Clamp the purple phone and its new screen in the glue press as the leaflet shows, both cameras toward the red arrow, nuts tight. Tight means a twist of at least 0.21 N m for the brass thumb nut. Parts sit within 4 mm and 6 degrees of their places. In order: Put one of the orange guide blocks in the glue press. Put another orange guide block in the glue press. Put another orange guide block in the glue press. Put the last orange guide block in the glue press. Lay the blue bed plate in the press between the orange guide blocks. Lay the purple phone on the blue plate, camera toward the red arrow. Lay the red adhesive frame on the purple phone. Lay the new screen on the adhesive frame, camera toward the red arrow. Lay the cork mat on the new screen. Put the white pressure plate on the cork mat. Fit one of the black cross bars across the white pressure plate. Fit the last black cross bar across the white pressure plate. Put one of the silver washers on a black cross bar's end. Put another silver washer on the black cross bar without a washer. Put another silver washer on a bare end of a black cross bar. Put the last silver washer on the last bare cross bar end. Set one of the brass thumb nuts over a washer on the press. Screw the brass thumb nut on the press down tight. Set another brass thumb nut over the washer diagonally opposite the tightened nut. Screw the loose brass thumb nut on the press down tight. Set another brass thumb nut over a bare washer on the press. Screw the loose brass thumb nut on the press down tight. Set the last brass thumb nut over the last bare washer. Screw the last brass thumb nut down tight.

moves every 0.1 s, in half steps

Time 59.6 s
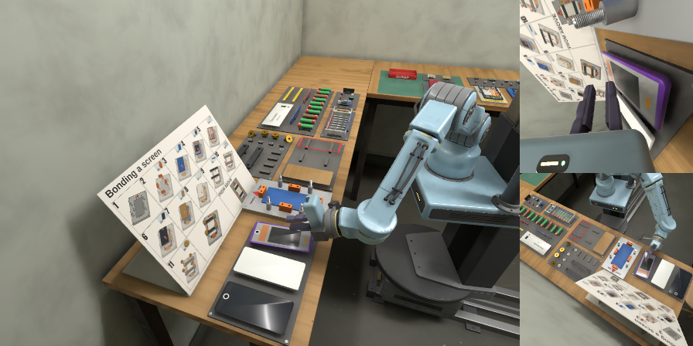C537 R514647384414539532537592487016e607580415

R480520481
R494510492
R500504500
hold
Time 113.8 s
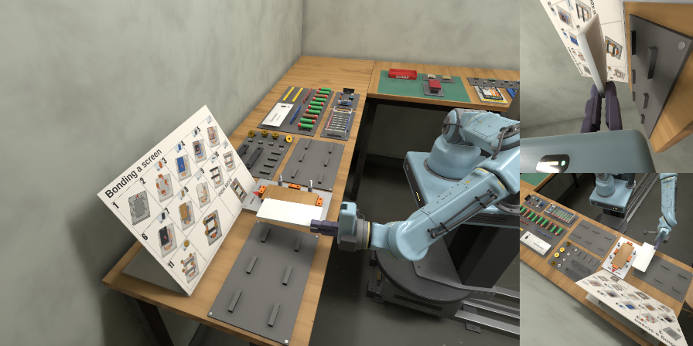C537 R527639378404506528506600497007e641592388

R515500598500504498500e514464512
R515502598500504498500
R513508588
R511516573499502498500
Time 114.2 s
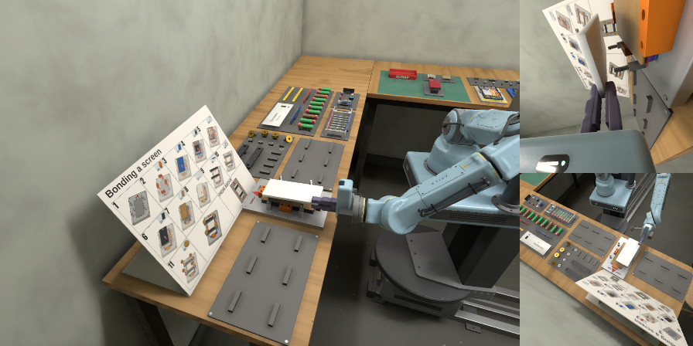C537 R530640396405507530507600497007e644586390

R505524545499502496500
R501528519499502496500
R500522502
R500508500
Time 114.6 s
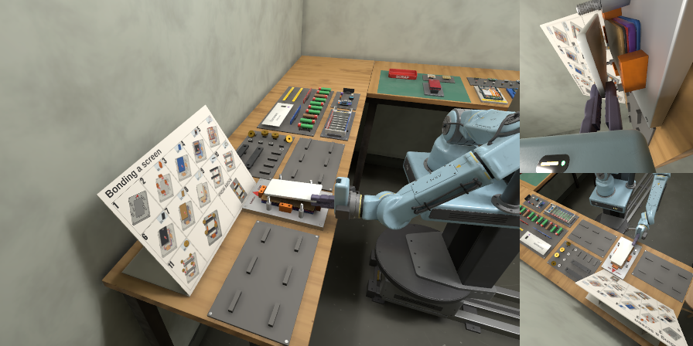C537 R531645405405510531510599496007e642587390

hold
hold
hold
R499500498500498500500
R495500497500496500500
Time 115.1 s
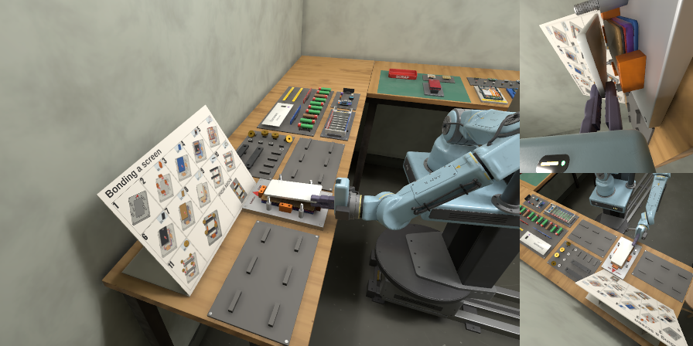C537 R531645404405511530510599496007e642587390

R495500497502496500500
R495500497502496499500
R497502497
R498504500
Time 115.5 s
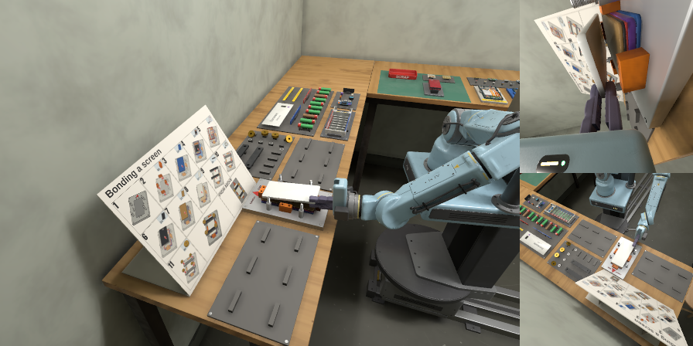C537 R529646404405511528511599497007e641587391

R498506500500500502500
R496504501
R496504501
R500504502
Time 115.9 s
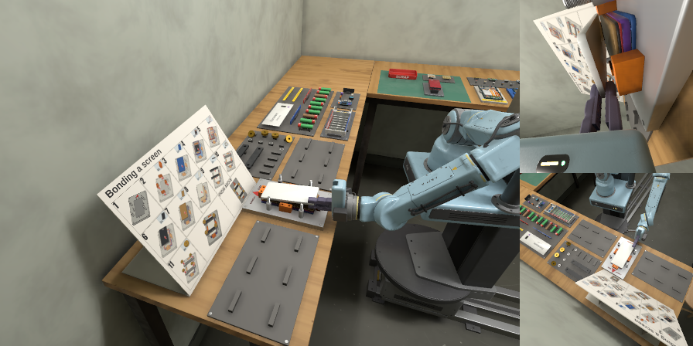C537 R529647404405511528510599497007e641588390

hold
hold
R500502500495500486519
R500506500490500473500
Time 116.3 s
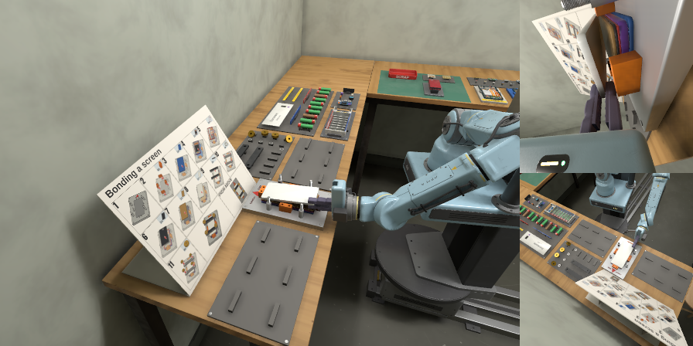C537 R529647404405514528513599496007e640586391

R502510500488500466500
R500504498487500468500
R502502499489500468500
R502504499489500468500
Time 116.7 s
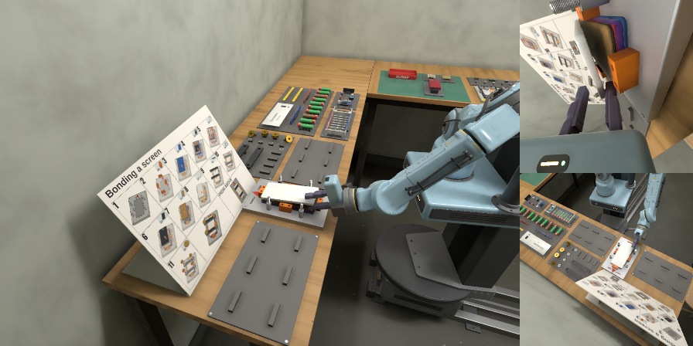C537 R529648404412539526537592487026e636574400

R502504499489500468500
R504504499489500470500
R512502495492498482500
R520504493
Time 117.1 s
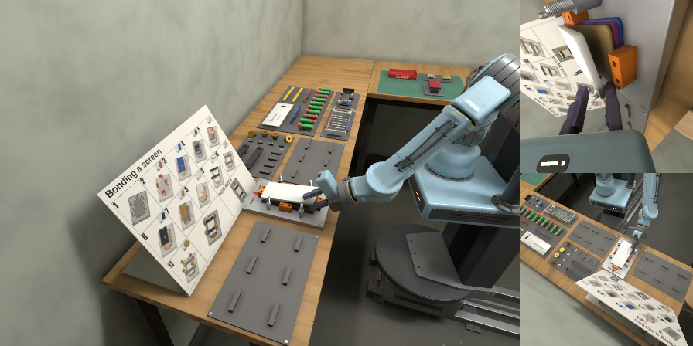C537 R530649404421557522554582481026e630565410

R521510491
R516518494
R514518495
R509502498
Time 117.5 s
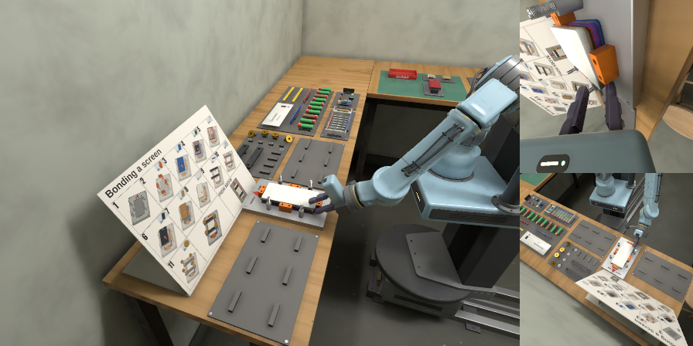C537 R534651402421557521554582481026e632566409

hold
hold
hold
R504476499
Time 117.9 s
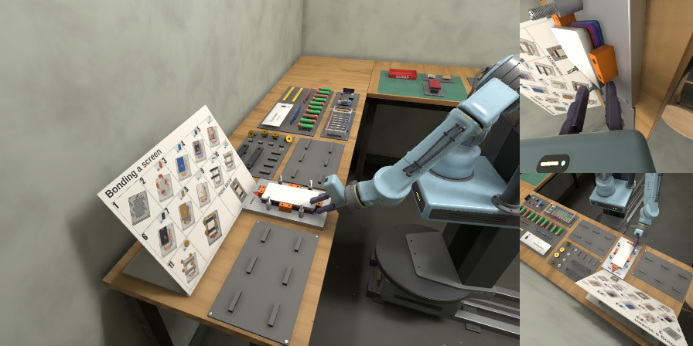C537 R534651402421557522554582481026e633565409

R506452500498502500507
R499444514486510499500
R486452532469518499500
R472472555447530497500
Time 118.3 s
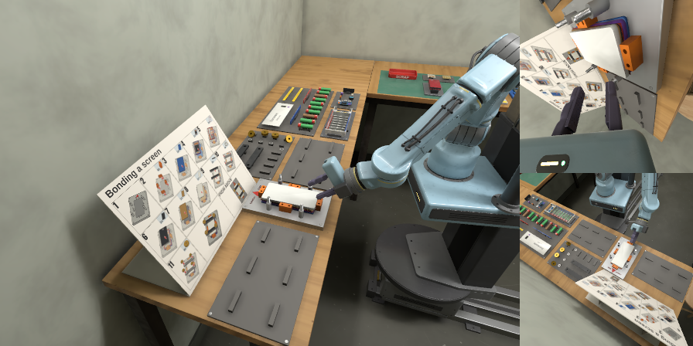C537 R533639407424562519552576462033e633557417

R464492571429542495500
R460504579423546493500
R463504575426546492500
R466502572434546490500e450482585
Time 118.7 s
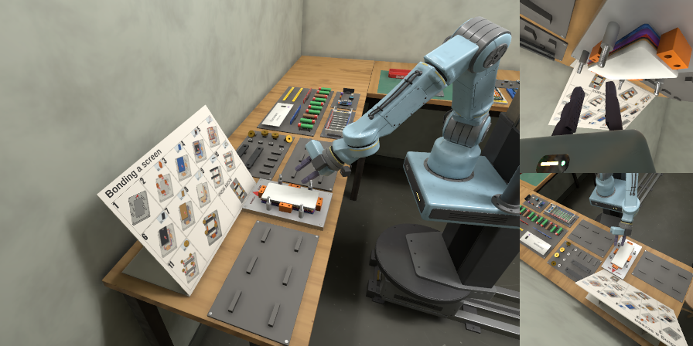C537 R524640424432573507532537413033e623551433

R467500568441544488500e452486587
R471500561446542487500e455490590
R471500559450542486500e457494592
R472500557450542486500e459500591
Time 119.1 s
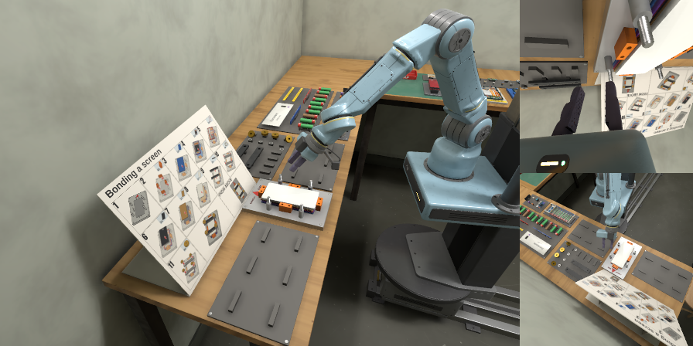C537 R518640437440580496502497400033e613549452

R470502563449546481500e461506589
R466502570446552476500e459512589
R461504575443558473500e458520588
R460504577444560470500e459528583
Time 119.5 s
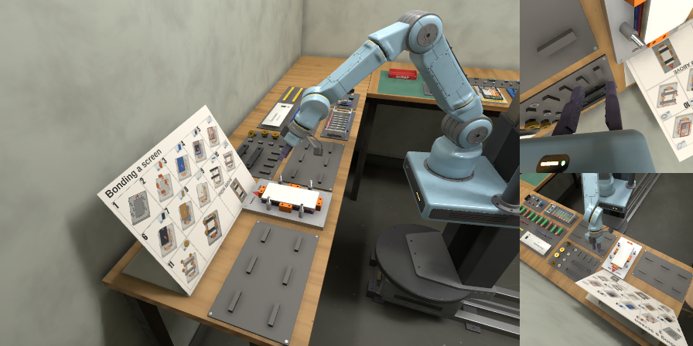C537 R510640453451586484458461418033e604551471

R462504577447562466500
R462506579448564462500
R460510579452564459500
R459512581455566458500
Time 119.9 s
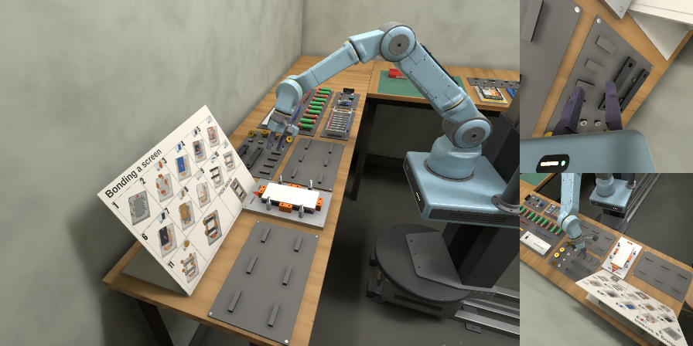C537 R502641469464589472420455460033e595560484

R462514579460566455500
R461516581463566452500
R463520573464560454500
R467524566469554459500
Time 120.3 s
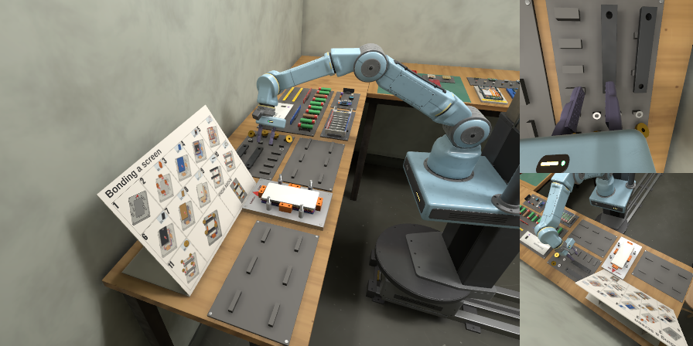C537 R493645488480588457403488521033e583578493

R476524548479540470500
R489518518489518485500
R498508501
hold
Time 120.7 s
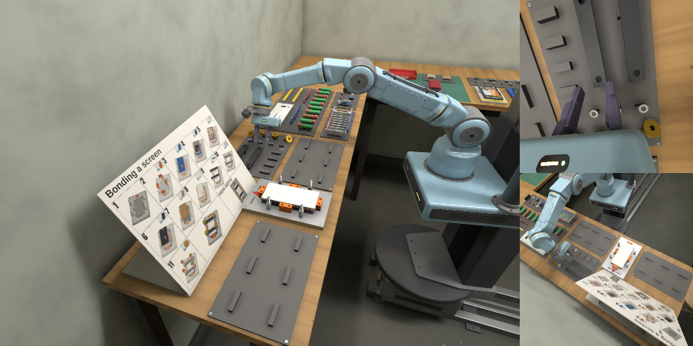C537 R491648492483587453406501534033e578589497

R500502500
hold
hold
hold
R496520491500498500496
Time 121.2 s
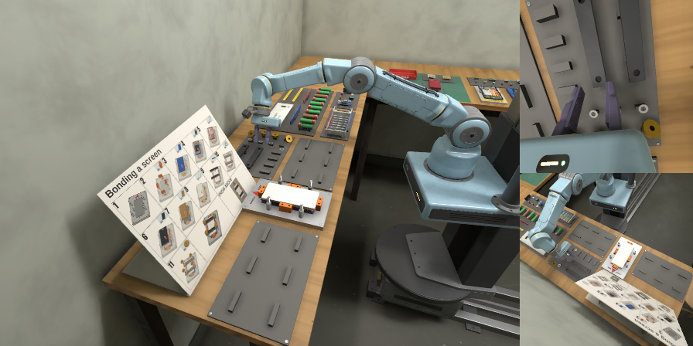C537 R491649492483587453406500534033e578589497

R494540484
R492542482500498500500
R495526488
R500512494
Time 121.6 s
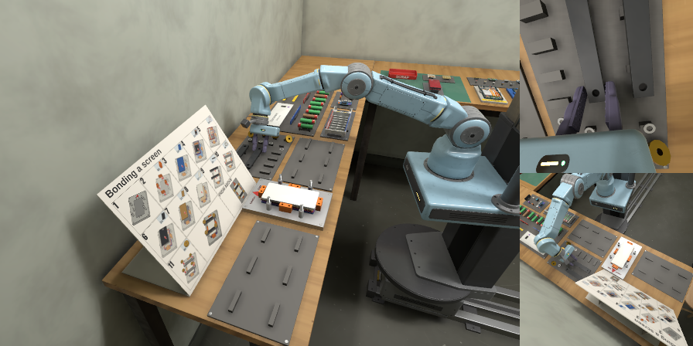C537 R490657489484587453405500533029e576593496

hold
hold
hold
R500500500500500500486
hold
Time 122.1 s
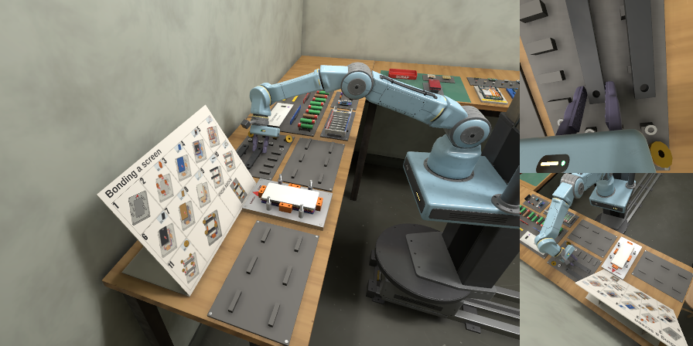C537 R490657489484587453405500533028e576593496

hold
hold
hold
hold
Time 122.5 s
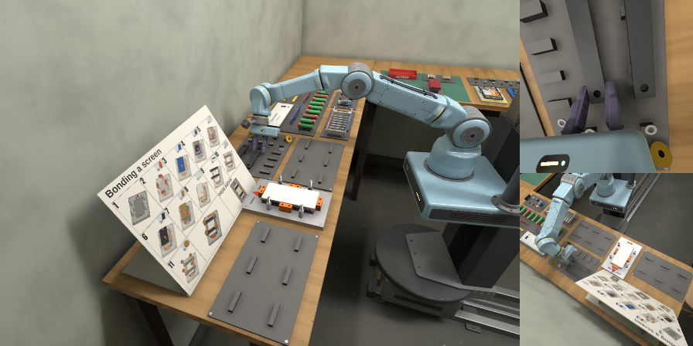C537 R490657488484587453405500533023e576593496

hold
hold
R500476500
R503450497
R516440477
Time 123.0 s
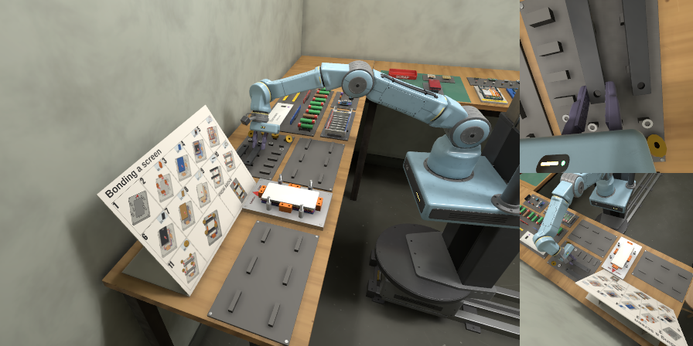C537 R490651488484587453405500533023e577591495

R530448454
R544464431
R553478418
R559484412500500500500
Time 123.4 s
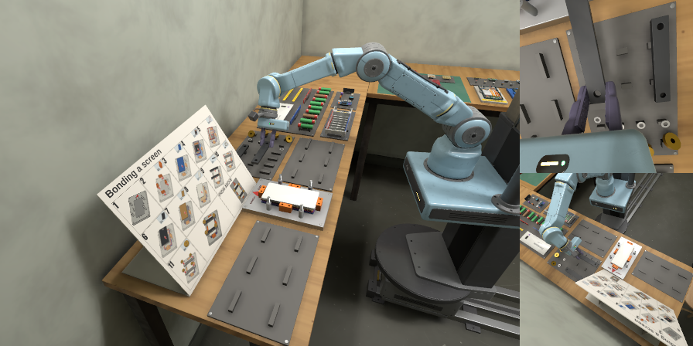C537 R499643474484587453406500533023e585574487

R559486412
R558490415
R558492414
R557492413
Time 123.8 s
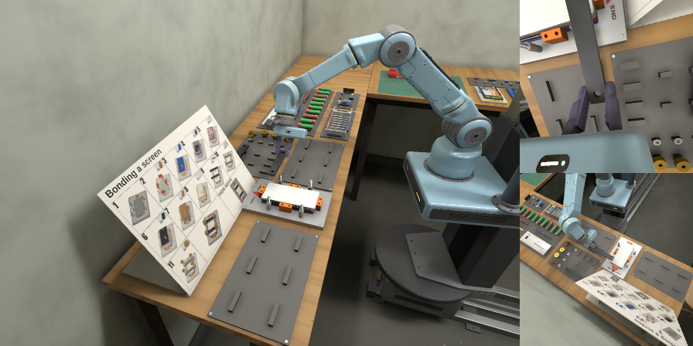C537 R510641457483587453406500533023e594561477

R557494411
R557498413500502500500
R557500413
R553506420
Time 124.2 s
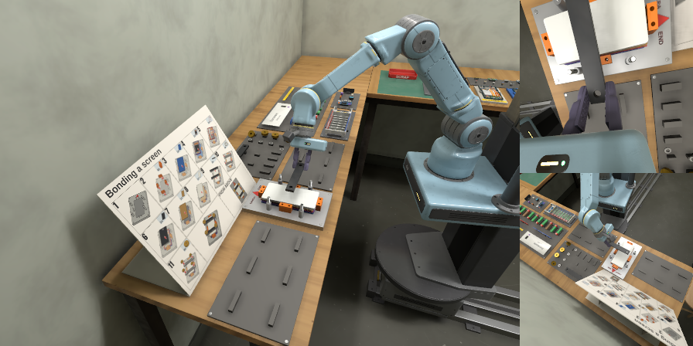C537 R524640435483587453406500534023e603553468

R546514431498500500500
R527514459
R507510487
hold
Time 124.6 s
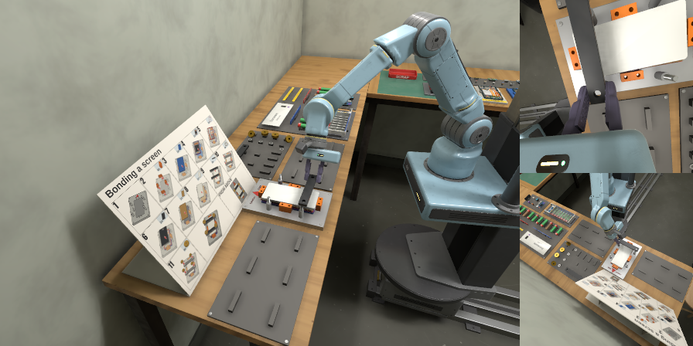C537 R530643425483587453406500534023e606552464

R500502502
hold
hold
hold
R498500500
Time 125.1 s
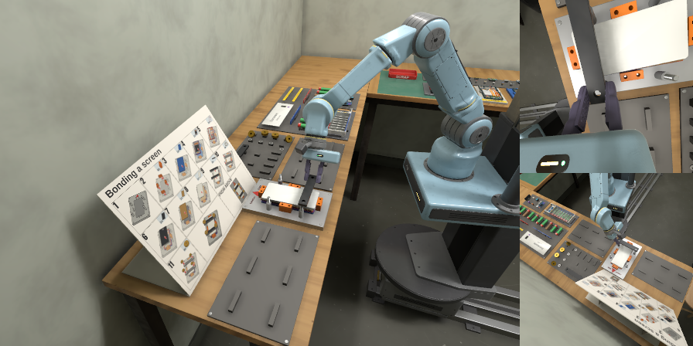C537 R530643426483587453406500534023e605552464

R496500499
R496502501
R496502501
R498504501
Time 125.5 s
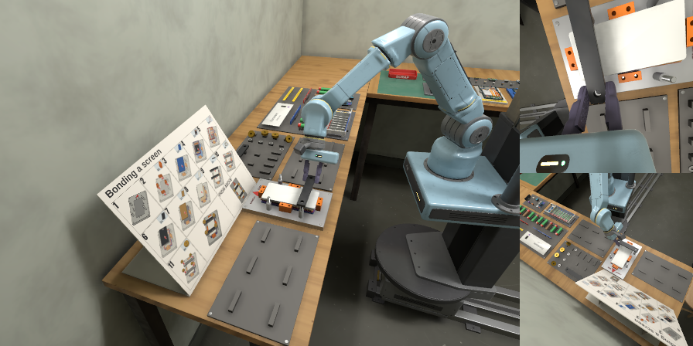C537 R529643426483587453406500534023e605552464

R500508500
R500510500
R500510500
R500510500
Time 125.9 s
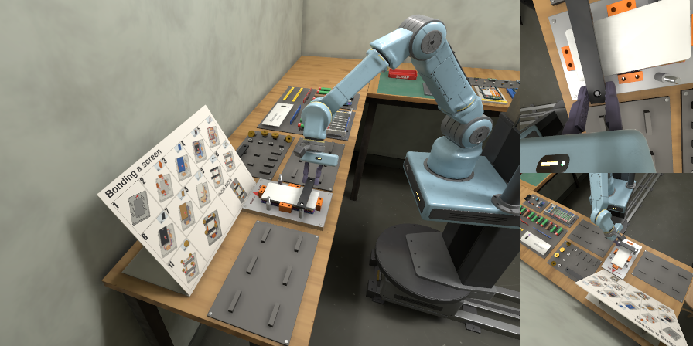C537 R529646426483587453406500534023e604553464

R500512500
R500512500
R500510500
R500510500
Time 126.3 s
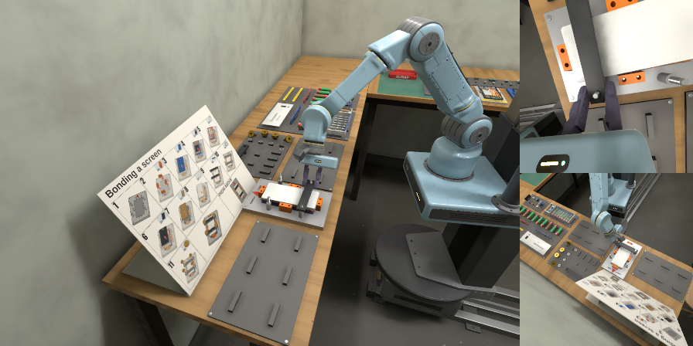C537 R529648426483587453406500534023e603554464

R500512500
R500508500
hold
R500502498
hold
hold
R500500500
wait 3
R500500500500500500510
R500500498500500500507
hold
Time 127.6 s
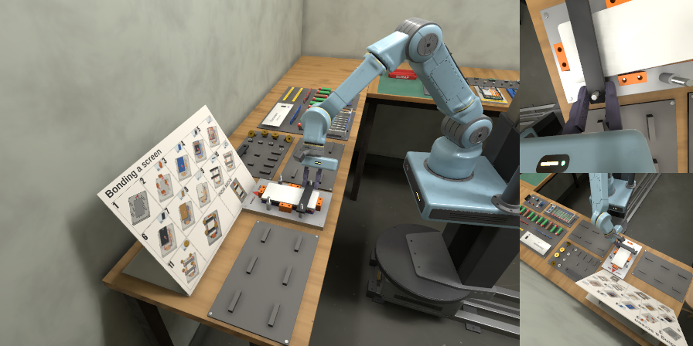C537 R529650426483587453406500534023e602555464

hold
hold
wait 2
R498500501
R496488501
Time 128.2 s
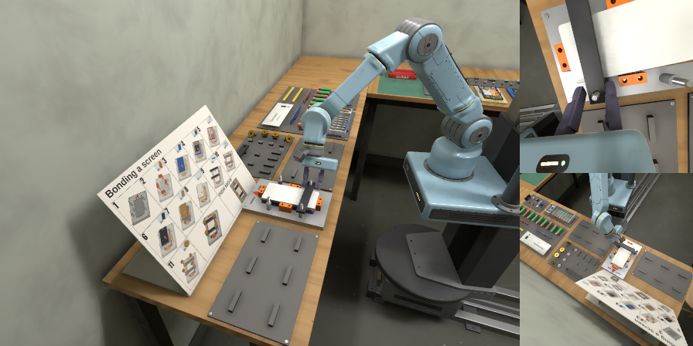C537 R529650426483587453406500534030e602555464

R498462501
R494444509500500502504
R480450532501500502500
R461466556503500505500
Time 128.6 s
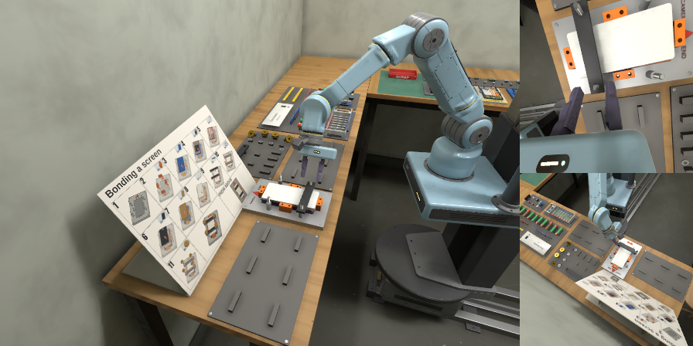C537 R527640429482586453406499534034e605552465

R449484574503500505500
R440496586502500507500
R437502589502500507500
R440502586502500507500
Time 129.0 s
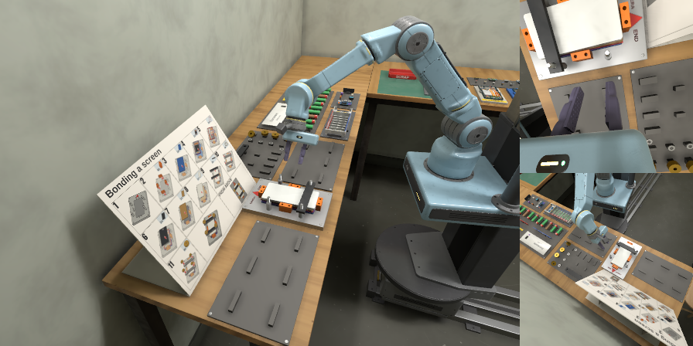C537 R514638447478587455406494534034e599556472

R440504586502500507500
R440506586502500507500
R440508586502500507500
R439510588502502507500
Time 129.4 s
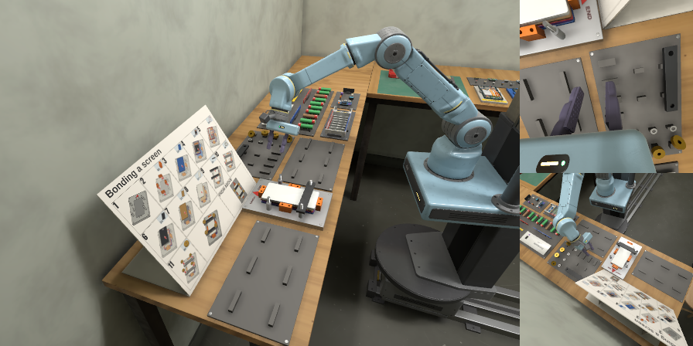C537 R501639466474586456406489533034e591565481

R439512588502502507500
R437512587502500509500
R440514586502500509500
R443516581502502507500
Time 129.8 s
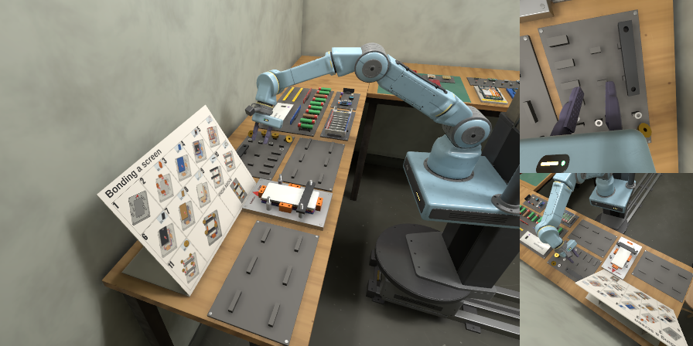C537 R488642486469585458407483534034e582579491

R450518570503502505500
R457518557501500504500
R472514536501500504500
R488514516
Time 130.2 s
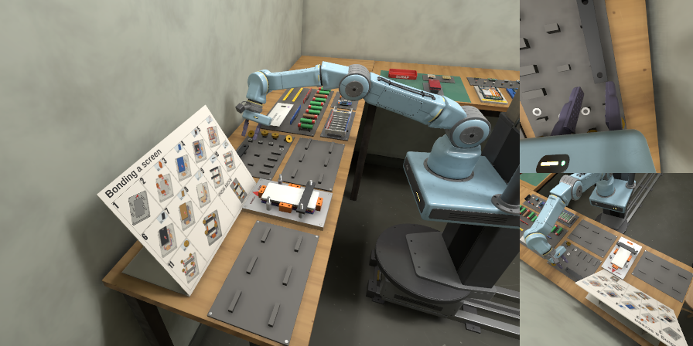C537 R479646499466585459408480534034e576596499

R498504500
R500502500
hold
hold
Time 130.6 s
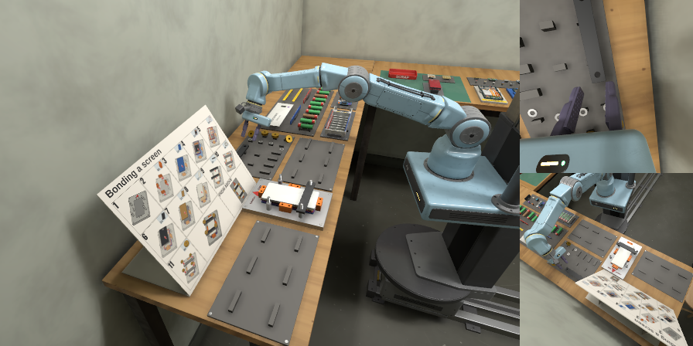C537 R479646499466585459408479534034e575597499

hold
R492520490500498500496
R484538480
R485540478
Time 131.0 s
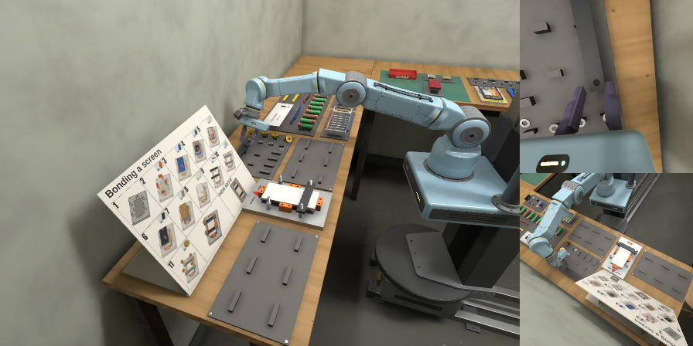C537 R477652496467585459408480533030e574601498

R489526485
R496514493
hold
hold
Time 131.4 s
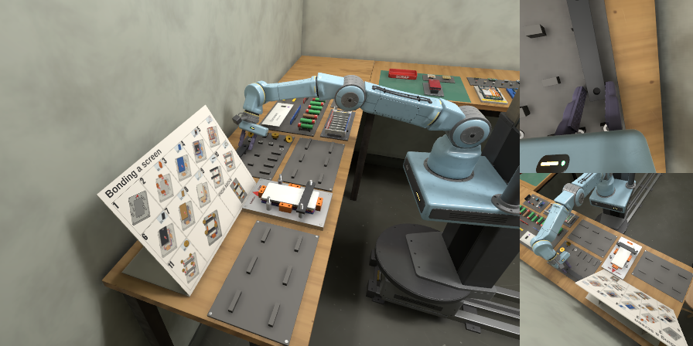C537 R476654494466585459408479533030e573604497

hold
R500500500500500500485
hold
hold
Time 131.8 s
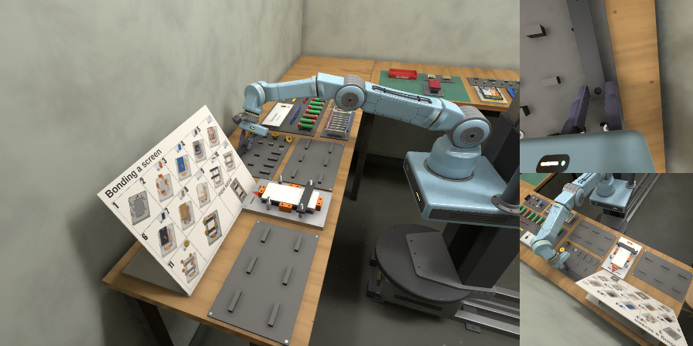C537 R476654494466585459408479533025e573604497

hold
hold
hold
hold
hold
